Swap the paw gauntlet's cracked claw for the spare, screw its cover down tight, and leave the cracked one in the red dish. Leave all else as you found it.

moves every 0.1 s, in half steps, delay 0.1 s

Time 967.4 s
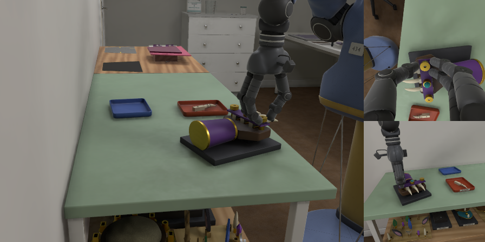C520 R553578477500600500407500464024t500476676i515522678m485523678e582424567

R504498498500502500500t500504500i500497500m500495500
R504498498500506500500t500505500i500496500e482512503
R504498498500518500500m500495500e461520511
R502500499500536500500t500505500i500496500m500494499e439530520
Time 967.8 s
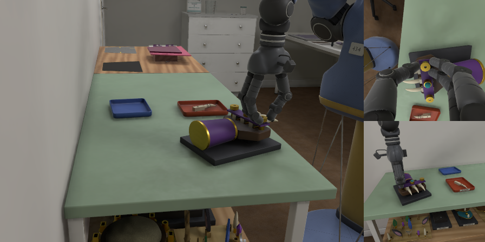C520 R554578477500600500405500468018t500479677i515520678m485520678e578425569

R503500497500566500500t500499500i500496501m500499500e398558535
R503500497501592502500i500500501e378580539
R501498497501604502500t500504498i500499499m500496498
R503498497501606502500t500508497i500498498m500493497
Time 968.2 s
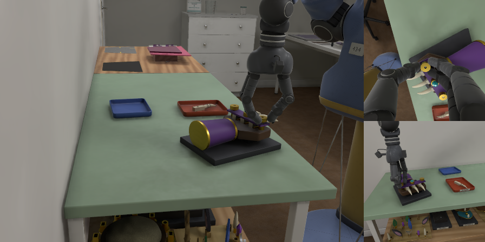C520 R553578476500600500402500520017t500479677i515518679m485519679e558437576

R505498496501606502500t500511496i500495497m500492497
R503496497501606502500
R499496498500604500500t500508497i500494498
R499498498500604500500
